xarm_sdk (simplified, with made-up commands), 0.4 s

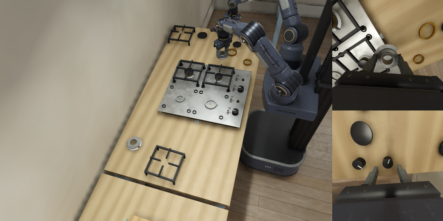R 480 -415 886, 0 0 -100, 100 2 0, 52. L 461 -47 975, 0 -1 -100, -55 -84 0, 57. Base. Camera 201 1274 2180, 30 -53 -80, -93 -35 -12
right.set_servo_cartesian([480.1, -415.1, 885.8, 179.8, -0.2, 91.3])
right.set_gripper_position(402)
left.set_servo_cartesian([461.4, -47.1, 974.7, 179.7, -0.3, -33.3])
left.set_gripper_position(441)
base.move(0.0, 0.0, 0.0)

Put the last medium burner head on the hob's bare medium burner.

right.set_servo_cartesian([480.0, -415.3, 885.8, 179.8, -0.2, 91.3])
left.set_servo_cartesian([497.9, 20.3, 975.7, 180.3, -0.2, -50.4])
left.set_gripper_position(322)
